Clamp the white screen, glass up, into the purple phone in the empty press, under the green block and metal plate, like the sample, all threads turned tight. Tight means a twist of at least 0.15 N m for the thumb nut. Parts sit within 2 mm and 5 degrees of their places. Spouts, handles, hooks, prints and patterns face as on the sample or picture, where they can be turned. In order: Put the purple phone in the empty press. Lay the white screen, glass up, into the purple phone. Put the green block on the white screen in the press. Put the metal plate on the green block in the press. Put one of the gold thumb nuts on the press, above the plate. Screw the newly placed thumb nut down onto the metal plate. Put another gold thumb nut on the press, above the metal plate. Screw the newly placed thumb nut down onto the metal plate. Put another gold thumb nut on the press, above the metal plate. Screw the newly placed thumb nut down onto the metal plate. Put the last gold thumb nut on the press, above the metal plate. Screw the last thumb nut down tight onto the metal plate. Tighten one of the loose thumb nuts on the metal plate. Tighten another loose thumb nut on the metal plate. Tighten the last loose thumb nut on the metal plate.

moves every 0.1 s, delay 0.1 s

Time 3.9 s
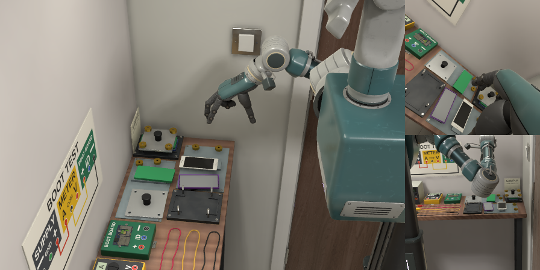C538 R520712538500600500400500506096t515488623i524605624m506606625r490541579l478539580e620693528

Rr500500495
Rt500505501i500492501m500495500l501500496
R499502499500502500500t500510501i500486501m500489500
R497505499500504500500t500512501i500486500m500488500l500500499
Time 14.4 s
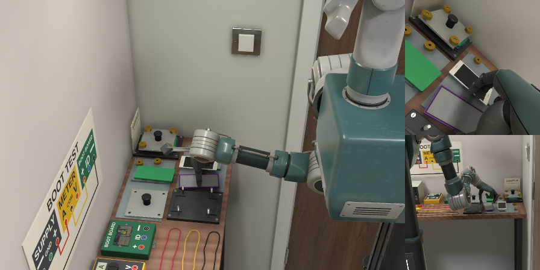C538 R498764543499600503500497600065t515507624i524586625m506587625r490540566l478539559e581726499

R501507500
R501506499
hold
hold
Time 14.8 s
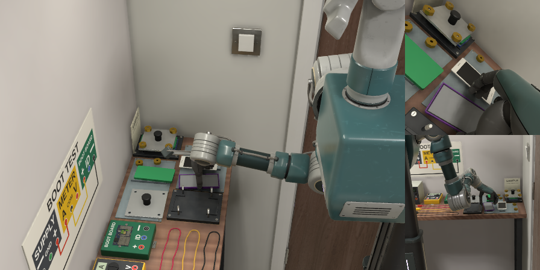C538 R498767543500600503499497600065t515507624i524586625m506587625r490540566l478539559e581726499

hold
R500502500
R500504500499500500500
R500505500
R500505500
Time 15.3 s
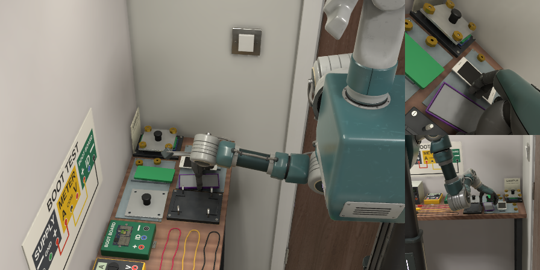C538 R498768543500600503499497600065t515507624i524586625m506587625r490540566l478539559e581726499

R500504500
R501502501
R501500502
R501500503
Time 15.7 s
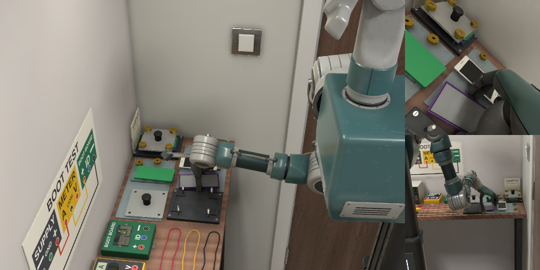C538 R498770544500600502499498600065t515507624i524586625m506587625r490540566l478539559e581726499

R500501503
R501502502
hold
R501501500
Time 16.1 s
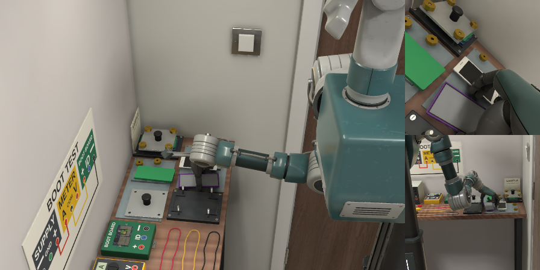C538 R498771545500600502499498600065t515506624i524586625m506587625r490540566l478539559e581726499

hold
hold
hold
Ri500495500m500495500
hold
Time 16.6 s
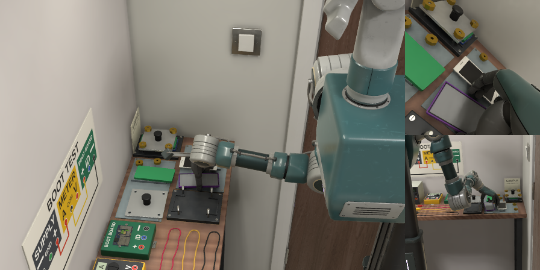C538 R498771546500600502499498600064t515506624i524585625m506586625r490540566l478539559e581726500

Ri500495500m500495500
Ri500495500m500495500
Ri500495500m500495500
Ri500495500m500495500
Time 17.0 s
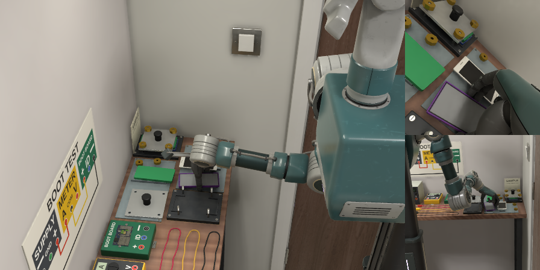C538 R498771546500600502499498600058t515507624i524579625m506580625r490540566l478539559e581726500

Ri500495500m500495500
Rt500504500i500499500m500499500
Rt501510500i500499500m500499500r500501499l501501499
Rt501514500i500498500m500498499r500500497l501501497
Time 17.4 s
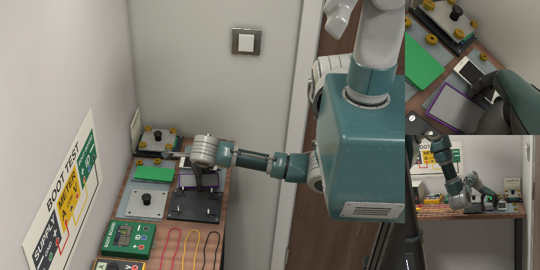C538 R498771546500600502499498600056t515506624i524577625m506577625r490540566l478539559e581726500

Rt501512500i499496500m500496499
Rt500512499i499493499m500494498r500500497
Rm500493499r500500497l500500498
Rl500500498
Rr500500497l500500498
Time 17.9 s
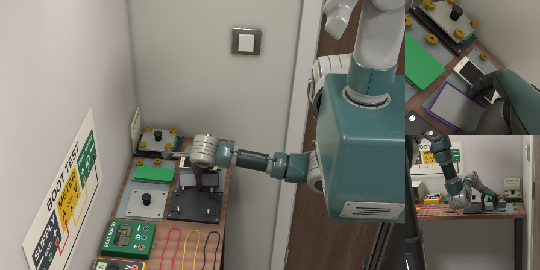C538 R498771546500600502499498600054t515508624i524577625m506577625r491540561l479540555e581726500

R501497498l500501498
R501494499r500501497l500501498
R501487499e500499505
R501478499r499501498l500501498e500498507
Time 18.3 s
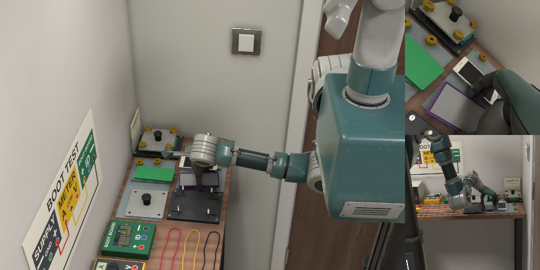C538 R498770545500600502499498600054t515508624i524577625m506577626r491541558l479541553e581726499

R500470494500501500500e497499504
R500466485500503500500e493501498
R498473472500505500500t501512500r500501499e491504489
R498489459500506500500e490506479
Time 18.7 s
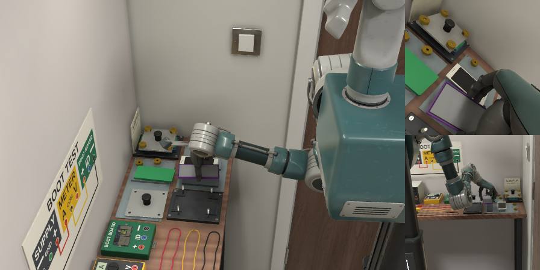C538 R497758542499600502502498600054t515508624i524577625m506577626r490541557l478542551e580726501

R497505454500507500500e492506473
R497515455500507500500e493505471
R498521465500506500500e496504476
R500524478e499502484
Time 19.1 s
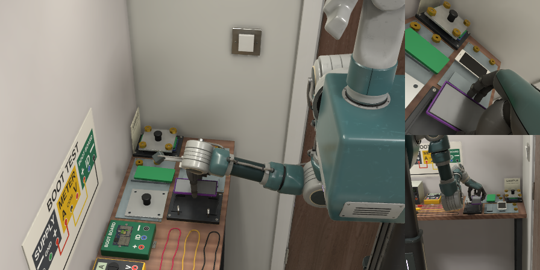C538 R495762523499600502512498599054t515508624i524577625m506577626r490542556l478542551e575728488

R500522489500502500500e501501492
R501516496
R501509498
R501503499
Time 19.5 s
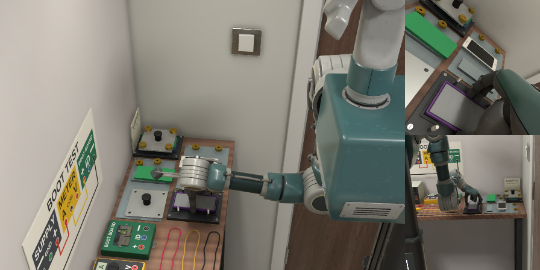C538 R495769520500600502514498599054t515508624i524577625m506577626r490542556l478542551e576729486

hold
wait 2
R500499500500500499500
R500500500
R501501500499500499500
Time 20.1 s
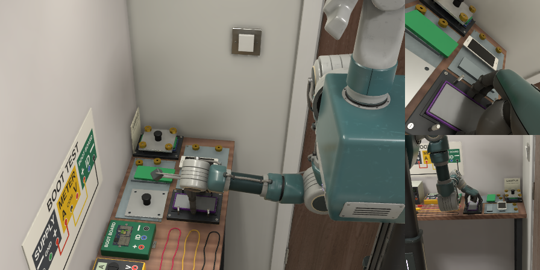C538 R495770520500600502514498599054t515508624i524577625m506577626r490542556l478542551e575729486

R501501500
R501501500
R501501499
hold
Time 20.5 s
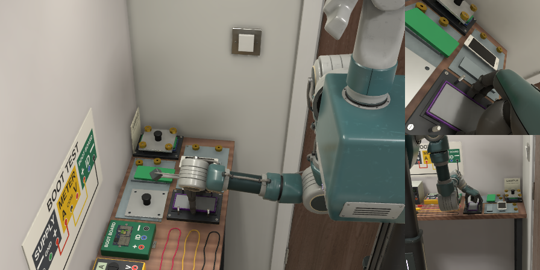C538 R495770521501600501514499599054t515508624i524577625m506577626r490542556l478542551e575729486

hold
hold
Rt500506500i500497500m500497499r500501500
Rt499500500i500499500m500499500r500500499
Rt500499500i500501500m500501500r500499500
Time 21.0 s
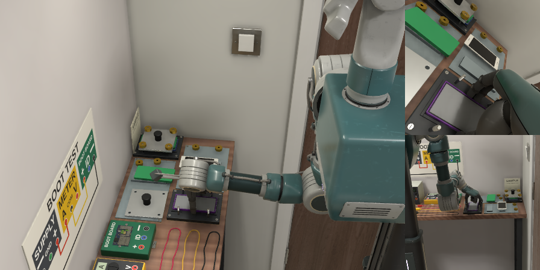C538 R495771521501600501514499599055t515508624i524577626m506577626r490542556l478542551e575729486

Rt500499500i500502500m500502500r500499500
Rt500498500i500503500m500503500
Rt500497500i500503500m500503500r500501500
Rt500497500i500508500m500508500r500499502l500500502
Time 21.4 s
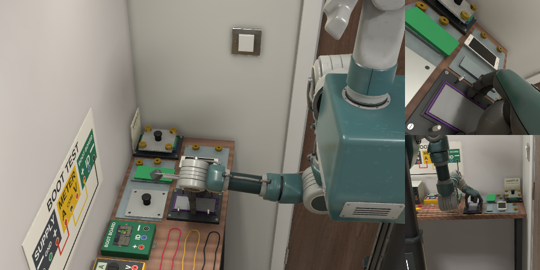C538 R495771521501600501514499599059t515505624i524580626m506580626r490541556l478542551e575729486

Rt501500500r500499506l500499503
Rt500502500r500499504l501497504
Rt500503500r500500503l501498505
R501498499r500500502l500500503
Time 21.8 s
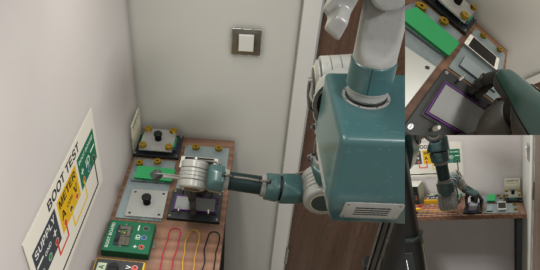C538 R495771521501600501514499599067t515505624i524587626m506587626r490540561l479539555e575729486

R501494500l500500503
R501489505r500500502
R501486513r500500502
R501488525501500500500r500500502l500500501
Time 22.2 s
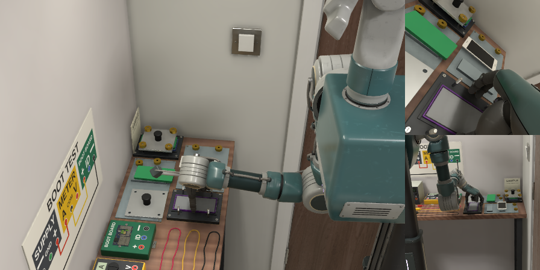C538 R495768522501600501514499599066t515506624i524587626m506587626r490540563l479539558e575729486

R502494538r500500502e500496528
R503498548e502494535
R504499554e501493534
R503498554e500493528
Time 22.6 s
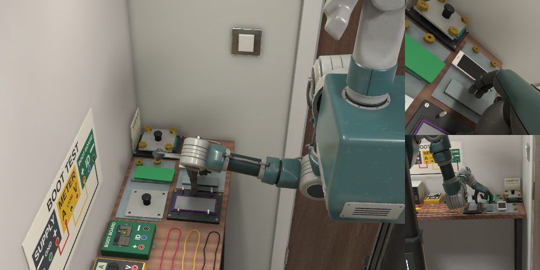C538 R496765539501600502514498599066t515506624i524587626m506587626r490540565l478539559e575727496

R502498551501500501500e499492526
R502499544
R502499536
R502501525
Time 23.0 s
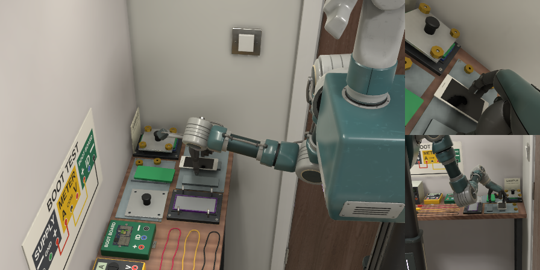C538 R498765559501600502514498599066t515506624i524587626m506587626r490540565l478539559e575724507

R501504513
R501506504
hold
hold
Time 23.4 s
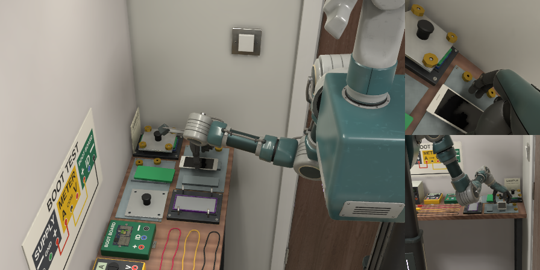C538 R498767564501600502514498599066t515506624i524587626m506587626r490540565l478539559e574723509

hold
R501502499
R501505500501500501500
R501508500
R501509499
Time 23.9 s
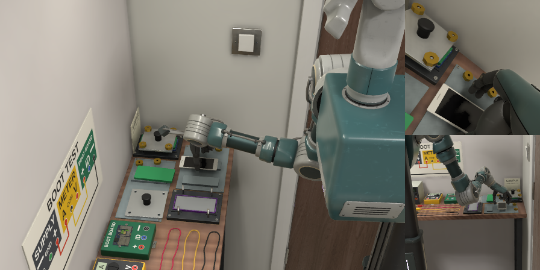C538 R498768565500600503514497599066t515506624i524587626m506587626r490540565l478539559e574723509

R501509499
R501507499
hold
hold
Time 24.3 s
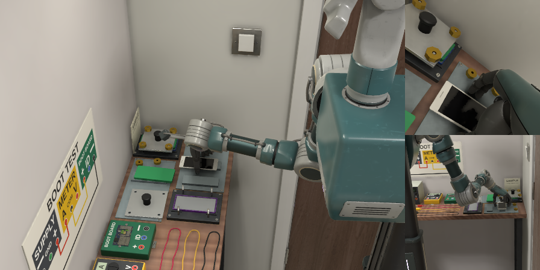C538 R498772565500600503514497599066t515506624i524587626m506587626r490540565l478539559e574724508

hold
R501500499499500500500t500505500i500495500m500495500
R500500499498500500500
Rm500495500
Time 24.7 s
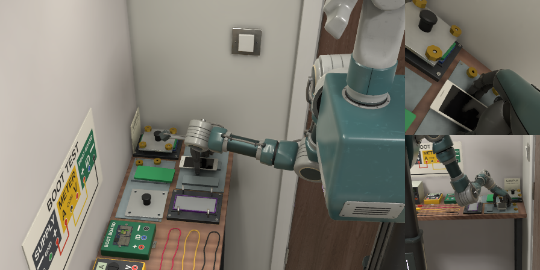C538 R498772565500600502514498599061t515508625i524584626m506585626r490540565l478539559e574724508

Rt500504500i500495500m500495500
Rt500504500i500495500m500495500
Rt500504500i500495500m500494500
Rt500499500i500499500m500499500
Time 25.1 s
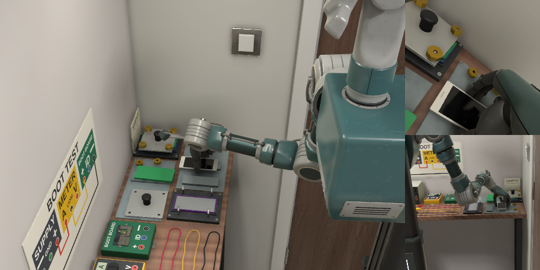C538 R498772565500600502514499599052t515512625i524579626m506579626r490540565l478539559e574724508

Rt500504500i500499500m500499500r500500499l501500499
Rm500499499r500500498l501500498
R501496499m500498499r500500497
R501491497i500498499l500501498
R501484490r499501498
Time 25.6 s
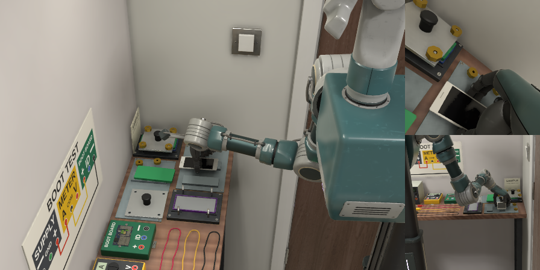C538 R498771565500600502514499599052t515512625i524579626m506579625r490540563l479539557e574724508

R501481480i500498500
R500481466e504503491
R499484456
R499485450500499500500
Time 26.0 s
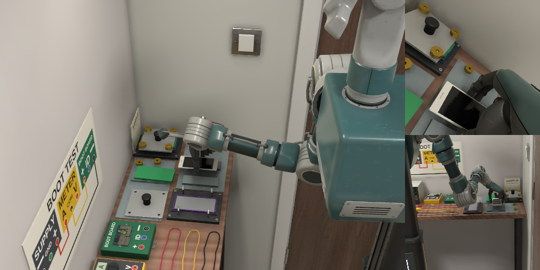C538 R497764555499600502514498599052t515512625i524579626m506579625r490541562l479540556e575724506

R500486449
R500485449
R499488449499500500500e498505480
R499498452e499504481
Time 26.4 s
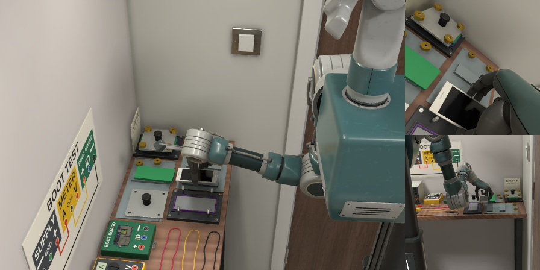C538 R496759534499600502513498599052t515512625i524579626m506579625r490541562l479540556e576727497

R499511458e502503481
R500522473
R501527487
R501522497
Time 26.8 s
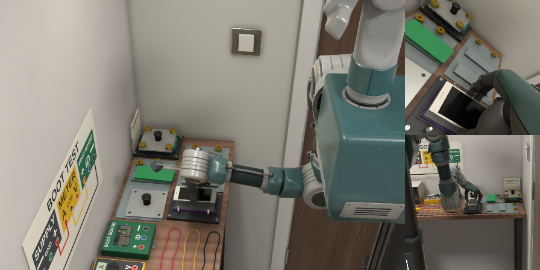C538 R495764520500600501513499599052t515512625i524579626m506579625r490541562l479540556e575728489

R501514499
R500506499
R501502499
hold
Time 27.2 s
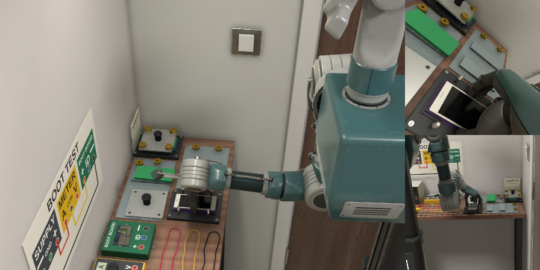C538 R495770520500600501513499599052t515512625i524579626m506579625r490541562l479540556e576728488

hold
R501500499500500501500
hold
R501500499499500501500
R501500500499500501500
R501500500500500502500e503500506
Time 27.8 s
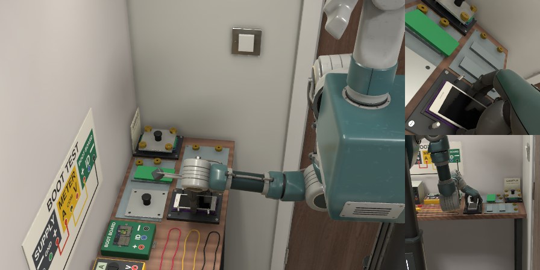C538 R495770520498600500513500599052t515512625i524579626m506579625r490541562l479540556e577728488

R501500499e503499510
R501501499500500501500e502499511
Re501498510
hold
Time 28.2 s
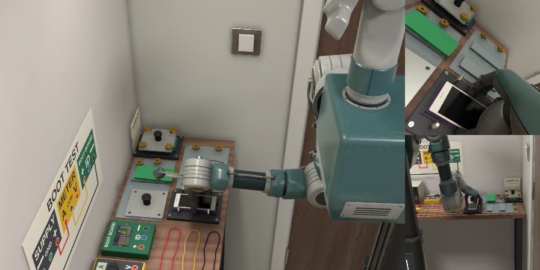C538 R495770520497600501513500599052t515512625i524579626m506578625r490541562l479540556e578728491

R500501499
hold
hold
R501501499e501499505
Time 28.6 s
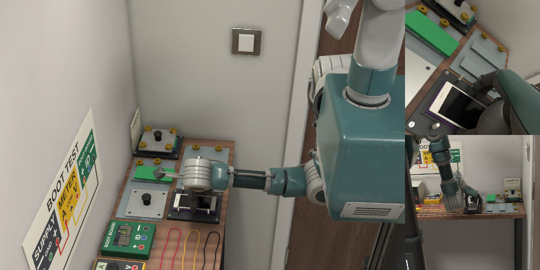C538 R495770520496600501513500599052t515512625i524579626m506579625r490541562l479540556e578728492

R501502499e501499508
R501503499e501498510
R501504498e500498509
R500505498500500500500e500499506
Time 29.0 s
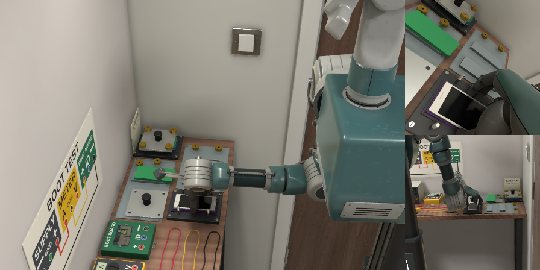C538 R495770520496600501513500599052t515512625i524579626m506579625r490541562l479540556e578727495

Rt501505499l500500499
hold
R501504498
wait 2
Rt501504500m500498500
Rt500501500i500499500m500499500
Rt500499500i500501500m500501500
Rt500499500i500502500
Rt500498500i500502500m500503500
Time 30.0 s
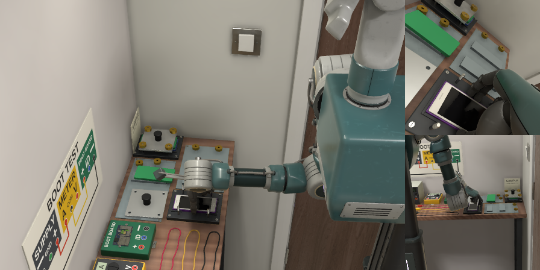C538 R495771520496600501513500599055t515510624i524580625m506579624r490541562l478540556e578727496

Rt500498500i500503500m500503500
Rt500494500i500508500m500508501r500500501l500500501
Rt500496500i500509500m500509501r500500502l500500502
Rt500498500i500510500m500509501l501499503
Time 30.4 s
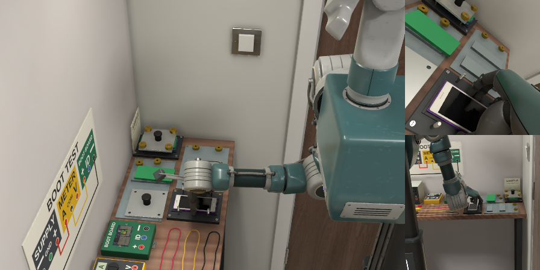C538 R495771520496600501513499599062t515506624i524583625m506583624r490541562l478540556e578727496

Ri500507500m500509502r500500502
R501502500i500503500m500509502r500500502
R501499500i500498500m500509502l500500501
R500495501i500496500m500509502r500500501
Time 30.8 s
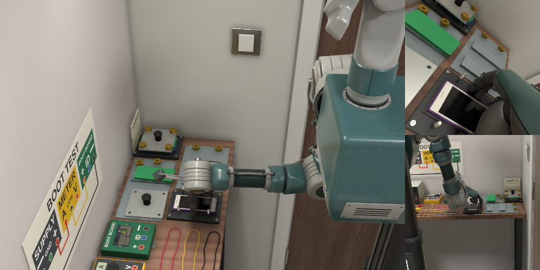C538 R495771520496600501513499599069t515505624i524592625m506587625r490541565l479539559e578727496

R494490506500500501500m500506501
R486486513500501502500m500499500r500499501
R476488522500501503500m500495499
R468493530501501503500m500494499
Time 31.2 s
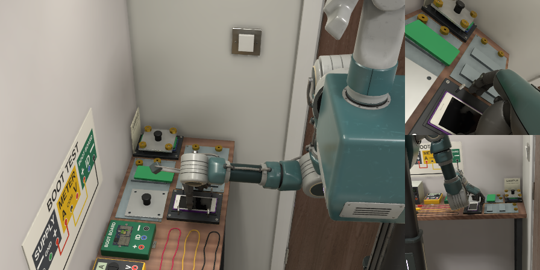C538 R490766525494600501514500599070t515505624i524588625m506592626r490540566l478539559e573727499

R463496535502501503500
R461496537502501504500e466492517
R462495536501501504500e467491518
R465495534501501504500e469490515
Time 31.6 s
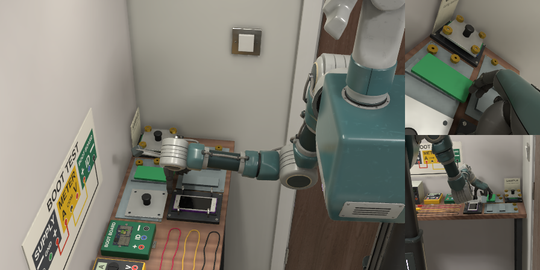C538 R476765539490599503515498599068t515505624i524588625m506588625r490540566l478539559e563725503

R472497528501501503500
R478498521501501503500
R487502512
R494505505
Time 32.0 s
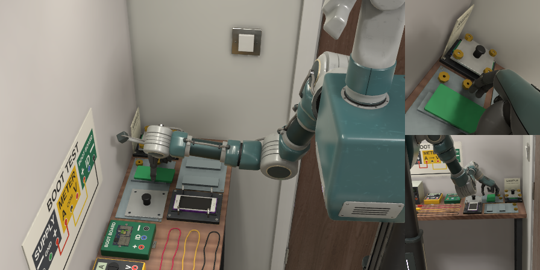C538 R465764551487599504517498599068t515505624i524588625m506588625r490540566l478539559e551721508

hold
R501501499
hold
hold
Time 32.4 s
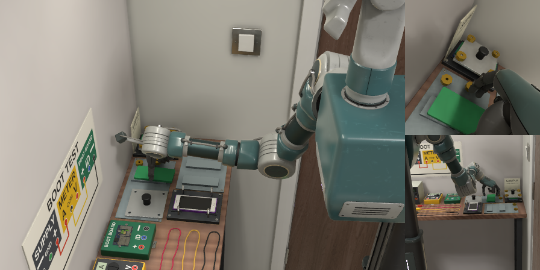C538 R464766551486599504517498599068t515505624i524588625m506588625r490540566l478539559e550721508

R501502499501500500500
R501505500
R502509499
R501510499
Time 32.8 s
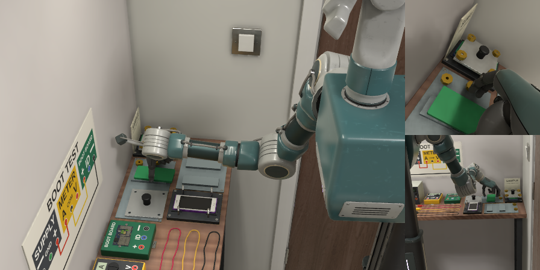C538 R464767552487599505517497599068t515505624i524588625m506588625r490540566l478539559e550721508

R501509499
R501506499
R501503499
hold
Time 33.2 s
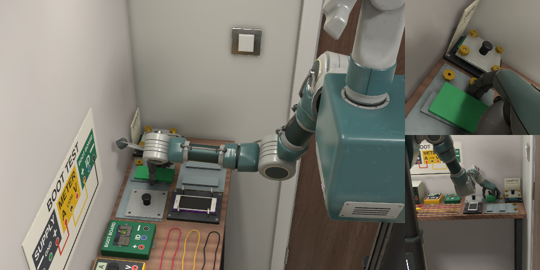C538 R464771552486599505517497599068t515505624i524588625m506588625r490540566l478539559e550721507

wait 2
Rt500507501i500495500m500495500
hold
Ri500495500m500495500
Rt500504500i500495500m500495500
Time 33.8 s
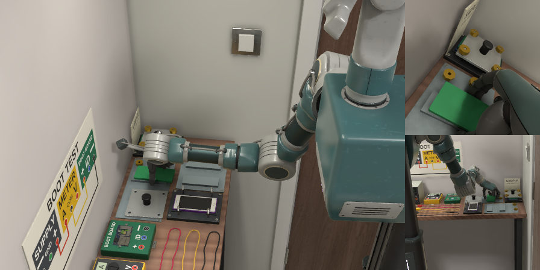C538 R464771552486599505517497599058t515511625i524584625m506584625r490540566l478539559e550721507

Ri500495500m500495500
Rt500503500i500495500m500495500
Rt500501500i500499500m500499500
Rt501506499i500499499m500498499r500501498l501500499
